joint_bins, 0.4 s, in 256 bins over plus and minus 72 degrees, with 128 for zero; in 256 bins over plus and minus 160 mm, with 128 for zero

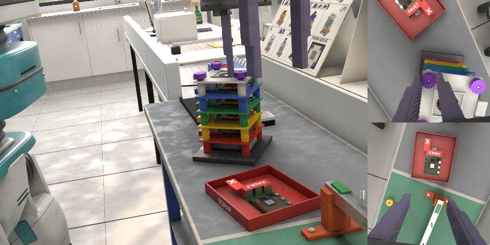R joints 106 29 -103 55 105 -94 90, 601 -265 249, 0 0 -100, 91 42 0, 64. L joints 93 -5 -86 45 90 -95 134, 564 -21 194, 0 0 -100, -99 11 0, 25. Torso joints 383. Base. Camera 510 -901 379, -7 95 -30, 99 4 -11

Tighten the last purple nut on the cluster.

128 128 128 128 128 128 128 127 128 129 129 129 127 128 110 40 128 128 128 128
